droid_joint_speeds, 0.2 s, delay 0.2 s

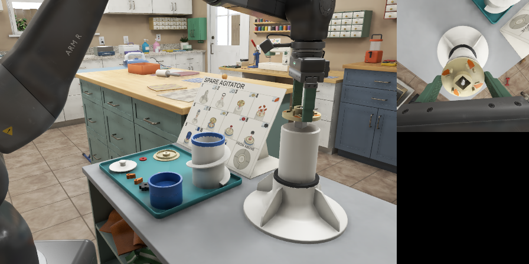R joints 55 48 52 0 80 -141, 371 -556 263, 0 0 -100, 100 -8 0, 83. Torso joints 453. Base. Camera -296 -319 437, 95 0 -31, -1 -100 -2

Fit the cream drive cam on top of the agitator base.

[-0.01, 0.02, 0.02, 0.00, -0.04, 0.01, 0.30, 0.000, 0.000, 0.000, 0.00]
